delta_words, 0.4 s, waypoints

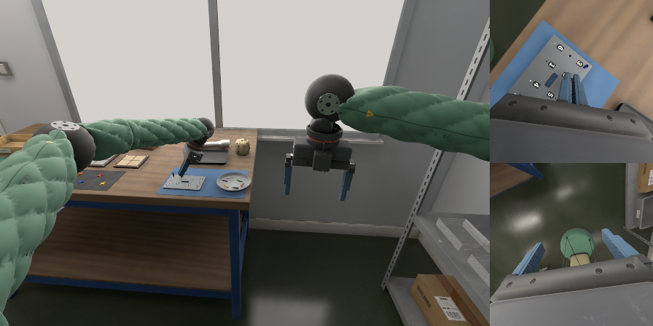R 157 322 462, 0 100 0, 98 0 -19, 110. L -264 521 884, -48 86 -17, -34 0 94, 4. Camera 552, 0 47 88, 100 0 0

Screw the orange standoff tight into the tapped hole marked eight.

R right 0 tipaway 0 L left 1 near 2 cw 51 close 4
